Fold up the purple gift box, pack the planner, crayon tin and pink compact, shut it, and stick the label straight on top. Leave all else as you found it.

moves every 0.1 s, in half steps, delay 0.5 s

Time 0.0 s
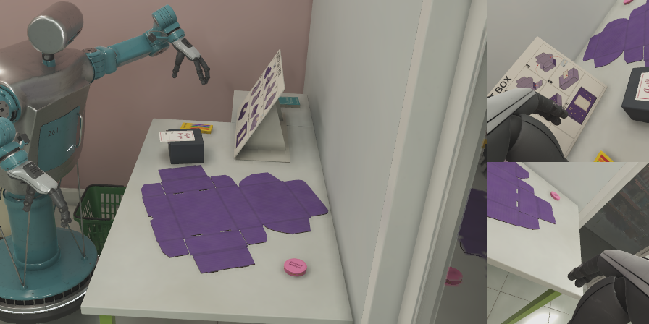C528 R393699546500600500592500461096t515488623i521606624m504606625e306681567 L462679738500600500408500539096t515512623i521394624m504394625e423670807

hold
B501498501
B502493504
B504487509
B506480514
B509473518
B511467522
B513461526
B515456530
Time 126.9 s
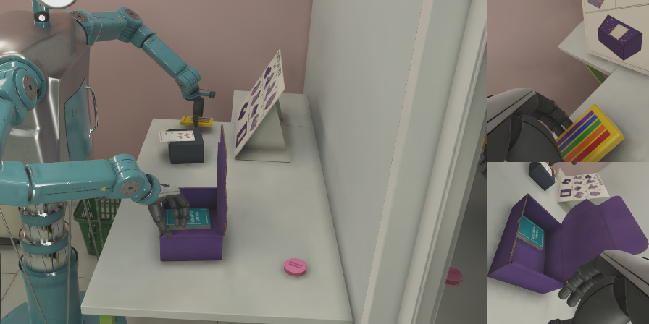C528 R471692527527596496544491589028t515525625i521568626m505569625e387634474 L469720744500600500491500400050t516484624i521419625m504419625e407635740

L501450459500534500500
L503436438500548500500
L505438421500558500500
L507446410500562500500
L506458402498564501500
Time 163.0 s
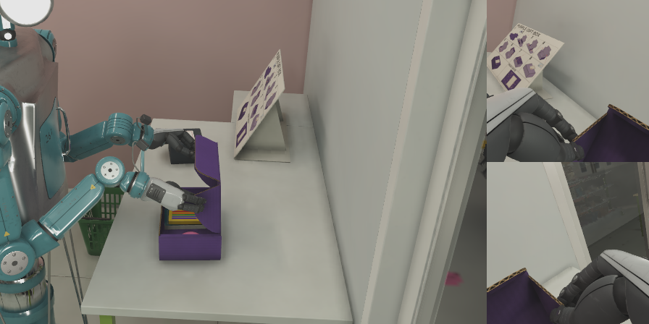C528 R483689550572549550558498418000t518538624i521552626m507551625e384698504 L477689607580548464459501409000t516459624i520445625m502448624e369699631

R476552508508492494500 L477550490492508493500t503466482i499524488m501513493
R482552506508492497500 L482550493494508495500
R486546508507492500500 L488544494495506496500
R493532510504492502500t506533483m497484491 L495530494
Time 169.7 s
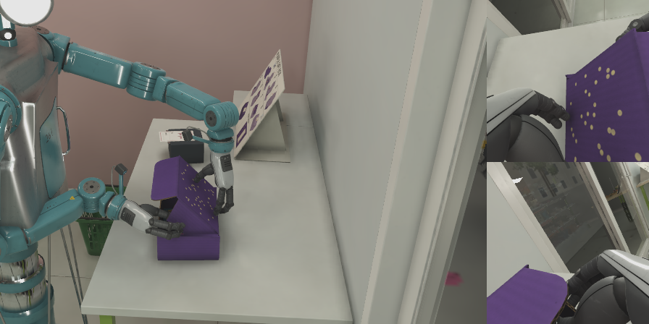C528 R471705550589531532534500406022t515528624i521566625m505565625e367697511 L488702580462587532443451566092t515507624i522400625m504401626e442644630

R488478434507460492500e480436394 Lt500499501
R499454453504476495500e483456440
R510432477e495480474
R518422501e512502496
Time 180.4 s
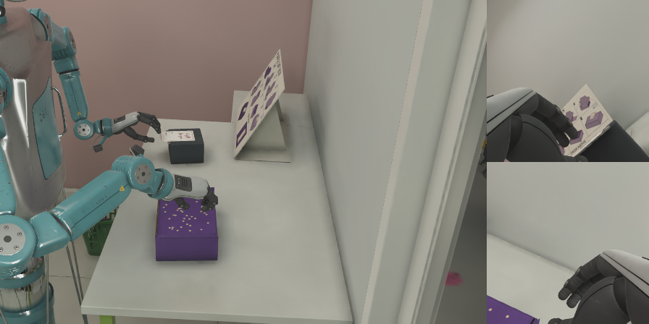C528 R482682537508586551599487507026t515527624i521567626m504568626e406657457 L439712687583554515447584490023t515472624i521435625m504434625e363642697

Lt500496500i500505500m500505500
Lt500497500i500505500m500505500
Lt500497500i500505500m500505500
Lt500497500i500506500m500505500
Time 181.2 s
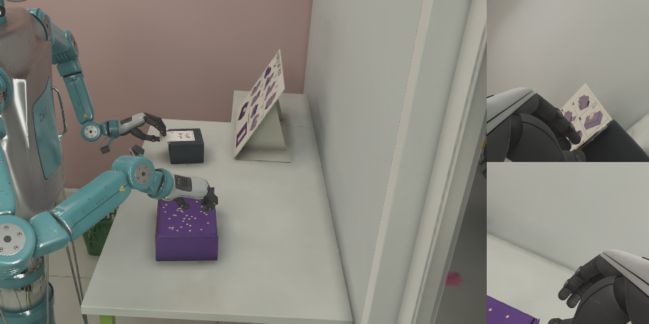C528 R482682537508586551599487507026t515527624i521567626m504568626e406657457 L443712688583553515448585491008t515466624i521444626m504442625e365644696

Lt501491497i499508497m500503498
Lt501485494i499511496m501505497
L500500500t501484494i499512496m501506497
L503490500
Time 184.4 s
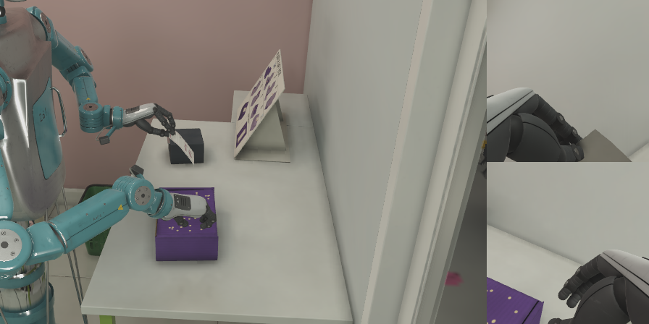C528 R482695537508586550599486508026t515527624i521567626m504568626e403661458 L459680626578562510439579491000t516460624i522450625m505449625e377655689

L523520395e530524404
L517518420e522514426
L509512456
hold
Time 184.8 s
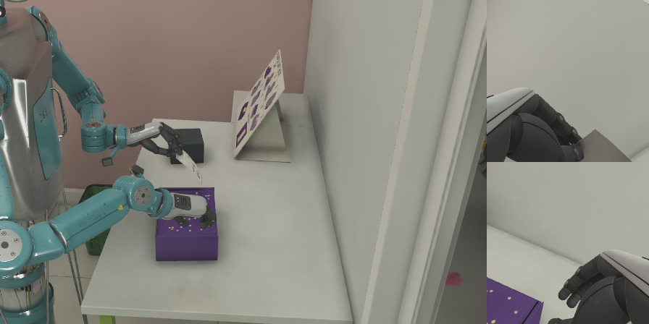C528 R482694537508586550599486508026t515527624i521567626m504568626e403661458 L466682599579561509439579491000t516460624i522450625m505449625e390672666

hold
hold
Lt503487495i498510495
hold
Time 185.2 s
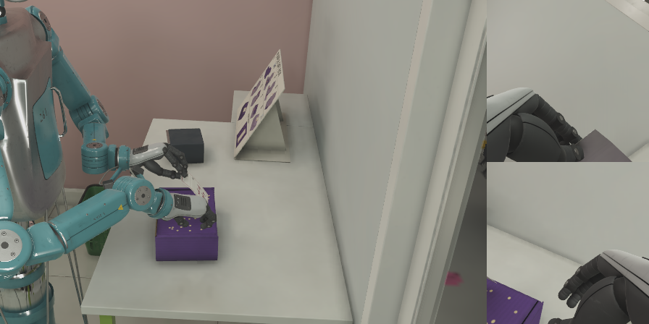C528 R482695537508586550599486508026t515527624i521567626m504568626e403661458 L471686578578562507439579492000t516460624i522450625m505449625e397678645

hold
L499504498499496498500
L499510496497492500500
L499524496
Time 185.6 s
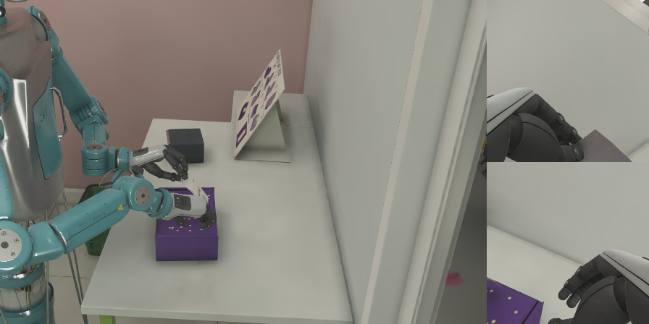C528 R482694537508586550599486508026t515527624i521567626m504568626e403661458 L471687578578562507439579492000t516460624i522450625m505449625e397678643

R499500506 L499534498500496500500
R502504539491500502500 L484540499
R503508573482502503500 L470538497
R502510592478502504500 L469540499
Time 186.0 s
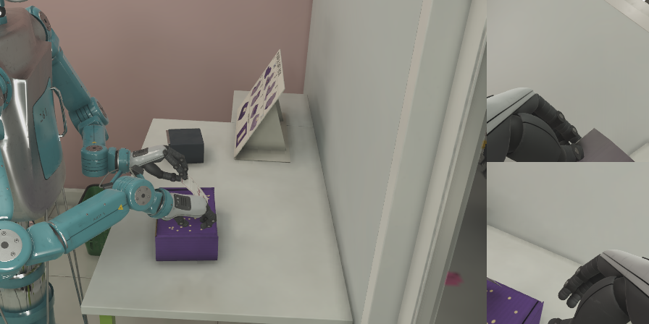C528 R482694537508586550599486508026t515527624i521567626m504568626e403661458 L471687578579561508439579490000t516460624i522450625m505449625e397678643

R501508594478502504500 L474542499
R502510592480502503500 L482542499
R502514589481502502500 L486538498e495502496
R498522584486502501500 L489532498
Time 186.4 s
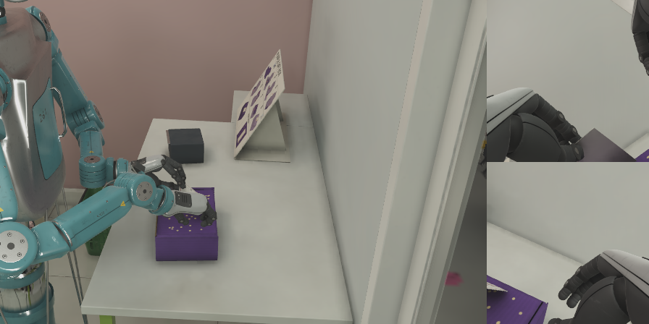C528 R482695542507588547599487509026t515527624i521567626m504568626e404663461 L469694577578562510439579488000t516460624i522450625m505449625e395680640

R496528578 L494524499t502491497i498508497m500504498
R496536571497500500500 L497514500t501497499i499503499m500501499
R494540562 Lt500501500i500499500m500499500
R496542538e497506530 Lt500501500m500499500
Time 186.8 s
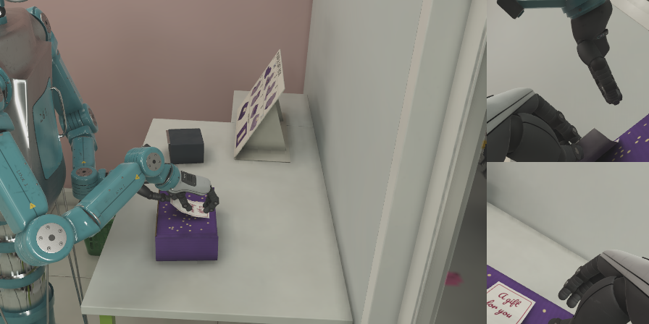C528 R482698561505594533599491509026t515527624i521567626m504568626e414671481 L464703577578561510440579488000t516460624i522450625m505449625e390681639

R498538514 L503498500t500502500i501498500m500498500
R500530500 Lt500503500i500497500m500497500
R499524498 L503496500t499507500i500493500m500493500
L503496500t499511500i500489500m500490500
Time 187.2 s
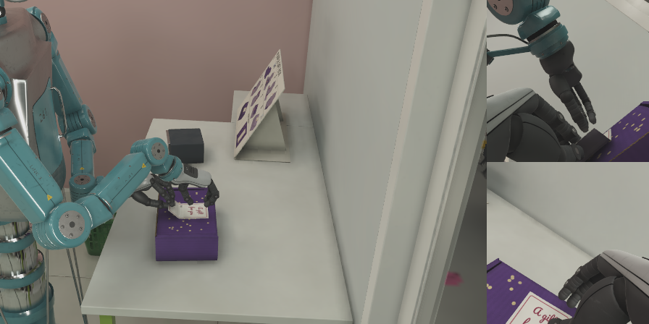C528 R482704577505596528599492509026t515527624i521567626m504568626e417674498 L463707577578561510440579488000t516460624i522449626m505448625e390682638

L503496500t498505500i499495500m500497500
L503498500t498508500i499493500m500494500
Rt500500501 Lt499508499i499495500m500495500
hold
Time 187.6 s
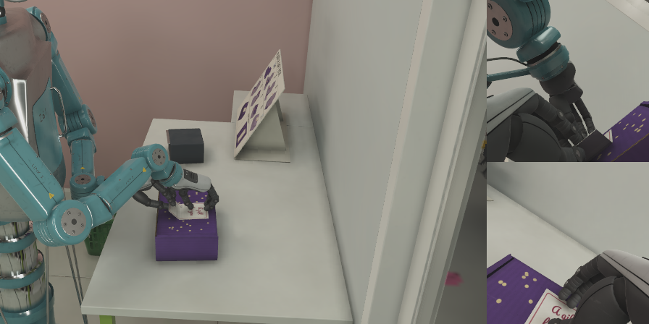C528 R482710580506596528599491509026t515526624i521567626m504567625e417675502 L463707577578562510440579488003t517464624i523447625m505445625e390682638

Rm500502502 Lt499505499i500497500
hold
Lt499500500m499500500
Lt499499501
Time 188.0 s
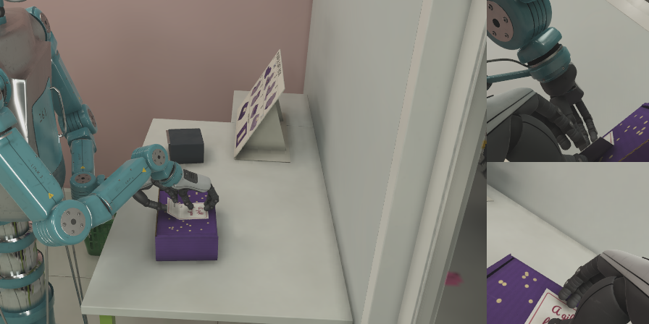C528 R482710580506596528599491509026t515526624i521567626m504567624e417675502 L463706577578561510440579488021t516473624i522438625m505438625e390681638

Lt499498501
Lt499497501
Rt499499500m499502502 Lt499497500
Lt499497500
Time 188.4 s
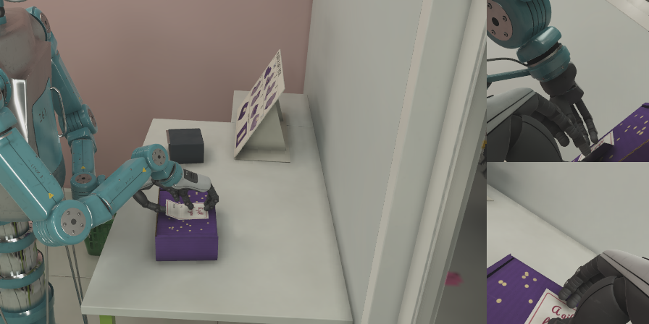C528 R482710580506596528599491509025t515527625i521567626m504567625e417675502 L464706577578561510440579488031t515479623i521434625m505434625e390681638

Rm499503502 L501500502
L494500502t499498500
L486500501
Rm500504502 L479498498
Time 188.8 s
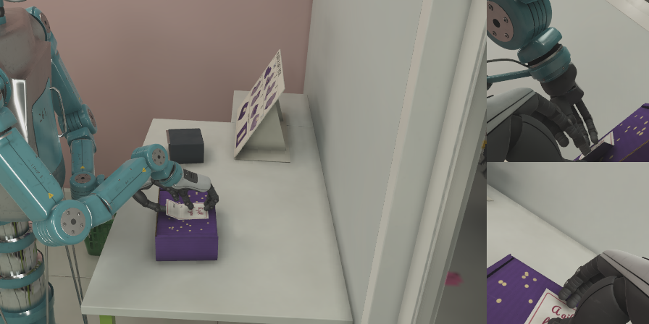C528 R482710580506596528599491509025t515527625i521567626m504567625e417675502 L463706577578561510440579488029t515477624i521434625m504434625e390682638

L472496496t499499500
R498524497 L473498498t500499500
Rm500504502 L476498498t501498500
L476494498
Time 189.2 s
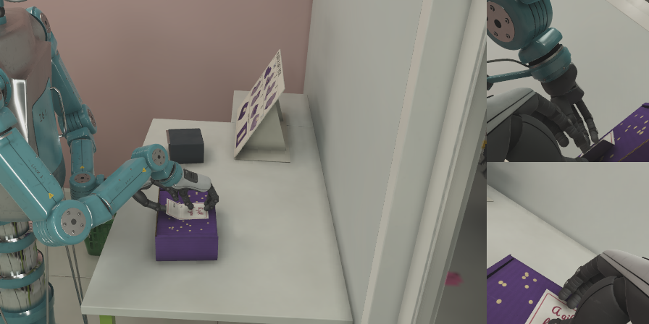C528 R482710580506596528599491509026t515526624i521567626m504566625e417675502 L463706577578561510440579488027t516475625i521434625m504434625e390682639

L476492498
Rm500505503 L484494499
hold
hold
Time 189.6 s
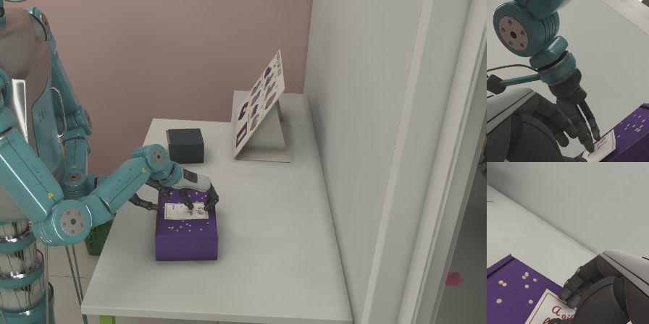C528 R482710580507596528599491509025t515526624i521567626m504566625e417675502 L457706576578561510440579488025t514474625i521434625m504434625e387682639

hold
hold
Rt499499501m500506503
L506502501
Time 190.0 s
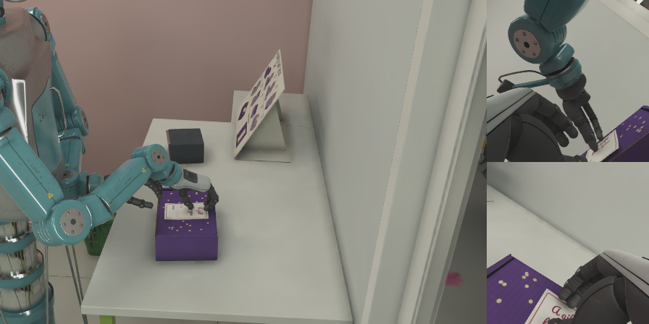C528 R482710580506596528599491509025t515527624i521567626m504567625e417675502 L452704576578561510440579488024t515473625i521434625m504434625e384683640

hold
hold
Rt499498500m500506503
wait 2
R493502498t499498500 L500494520499500506500
R483482498m499507503 L499488538497500510500t500503500i500497500m500497500e501490544
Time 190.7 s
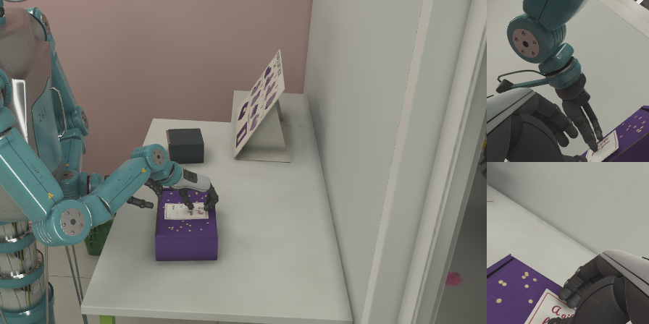C528 R482710580506596528599491509025t515527625i521567626m504567625e416675502 L453704576578561510440579488024t515472625i521434625m504434625e384683640

R470474497501502502500t500499500 L500484553496502511500t500508500i500492500m500491500
R458474497t500501500m500499499 L499484556494506509500t500514500i500487500m500486500
R448490494m500495498 L499486561493510508500t500517500i500484500m500484500
R446504495 L502488569489514506500
R459518496e479510486 L504492575486516505500
R476524498m500498499 L503492578484518505500
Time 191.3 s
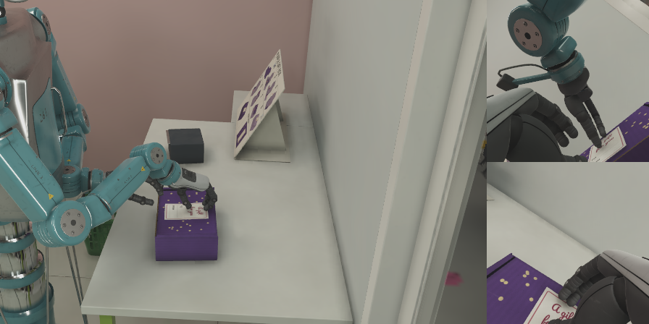C528 R480708580506596527599492508029t515525625i521567626m504572628e416675501 L453703580576564509437576488025t515473625i521433625m504433625e384682644

R492526499 L504492582481522504500e488424607
R497526500 L506492584481524504500e484410602
R500516500 L507494585481524504500e479408588
R498506501 L507494585480522503500e474410575
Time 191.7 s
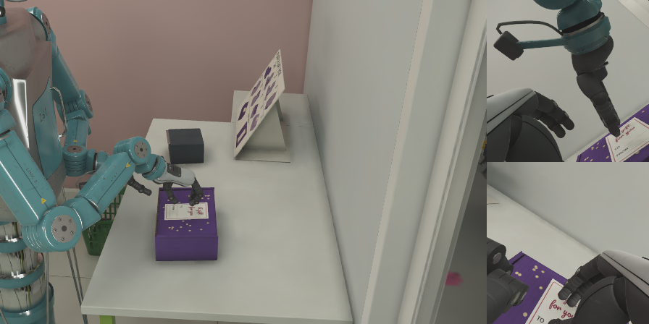C528 R470706579506596528599492507027t515526625i521567626m504569626e411678499 L453700592572569500431572488058t515489625i522417625m504417625e383677661

R500486503m500501501 L506494584481522502500
R501462504t500498500i500502500m500503501 L505494576484520505500
R506444491t500492500i500508500m500509500 L503496548490512503500
R510440470t500487500i500513500m500513500 L500498517496504501500
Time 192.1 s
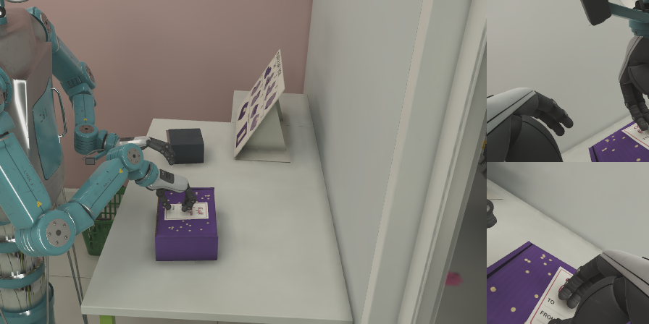C528 R467710579506596528599491508026t515526625i521567626m504567625e408679498 L453698609568570480427568490062t515492625i522415625m504415625e380662683

R517440437t500484500i500516500m500515500
R521440409m500511500e516472425
R525440384
R528438371
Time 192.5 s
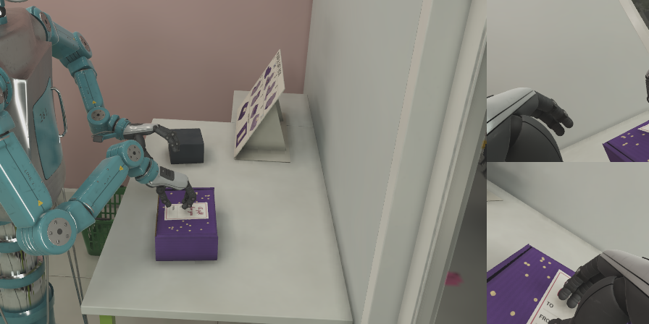C528 R467707579506596528599492508027t515526625i521568626m504568626e410678498 L454697625562568460424565494062t515492625i522415625m504415625e374644696

R528440368
R527444379
R518464424
R507486472
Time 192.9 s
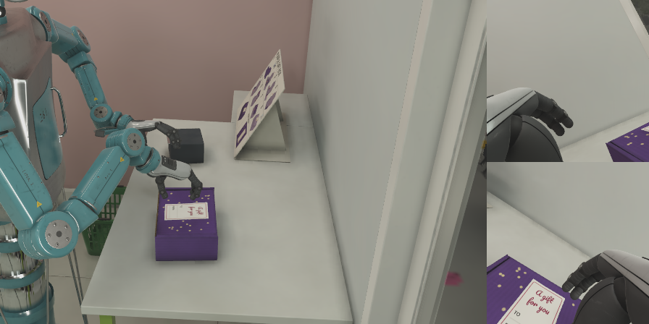C528 R470694567506596528599492507058t515511625i521584626m504583626e413675489 L454696627560568458424564494062t515492625i522415625m504415625e373642697

R500500497498500501500 L501502502
hold
hold
hold
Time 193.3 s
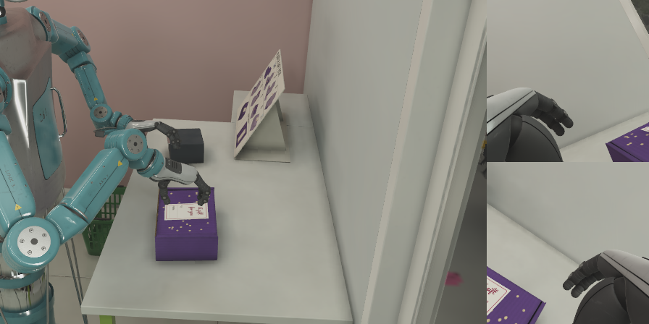C528 R476681541506596528599492508062t515508625i521586626m504586626e411664467 L454696627561568458424564494062t515492625i522415625m504415625e373642697

hold
L497500500
hold
hold
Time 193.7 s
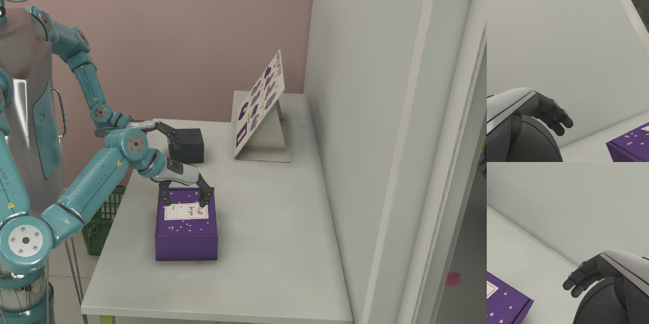C528 R477679537505596528599492508062t515508625i521586626m504586626e411662465 L454697627561568458424564494062t515492625i522415625m504415625e373642697

hold
hold
hold
hold
hold
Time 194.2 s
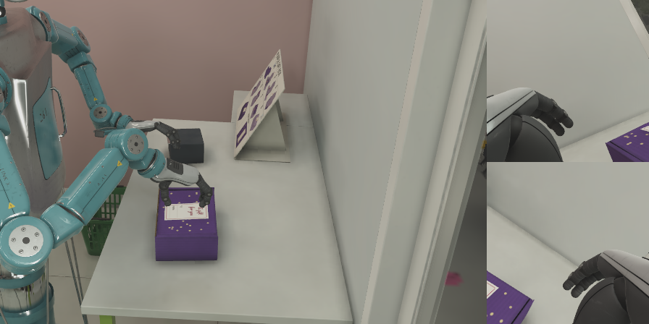C528 R477680537505596528599492508062t515508625i521586626m504586626e411662465 L454697627561568458424564494062t515492625i522415625m504415625e373642697

hold
hold
hold
hold
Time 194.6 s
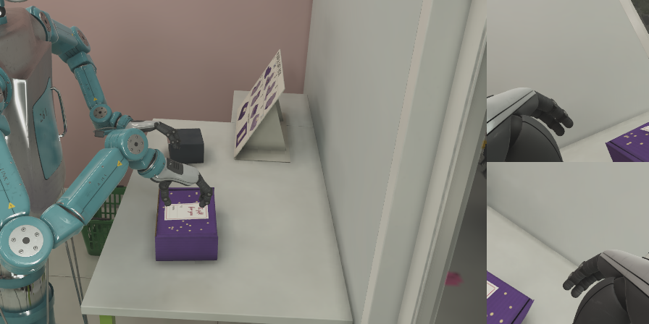C528 R477680537505596528599492508062t515508625i521586626m504586626e411662465 L454697627561568458424564494062t515492625i522415625m504415625e373642697

hold
hold
hold
hold
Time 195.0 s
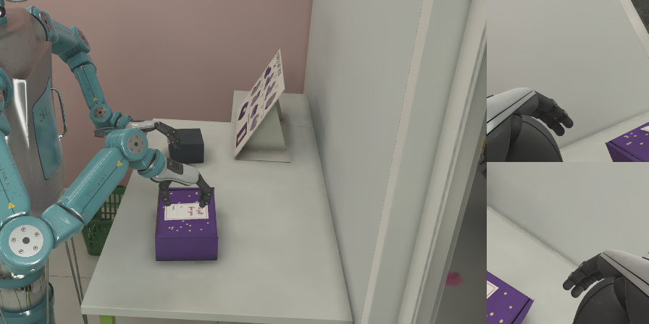C528 R477680537505596528599492508062t515508625i521586626m504586626e411662465 L454697627561568458424564494062t515492625i522415625m504415625e373642697

done
